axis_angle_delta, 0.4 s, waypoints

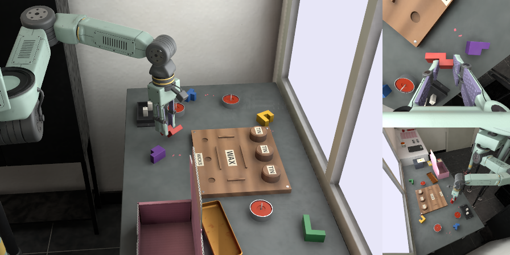R 637 83 823, 0 -7 -100, -92 -40 2, 30. Base. Camera 237 -954 1672, 33 72 -61, 91 -42 0

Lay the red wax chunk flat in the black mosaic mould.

position: -0.3 0.8 -0.5; rotation: -0.90 -0.36 -0.23 18.2; gripper: 2.3
base: 0.0 0.0 0.0
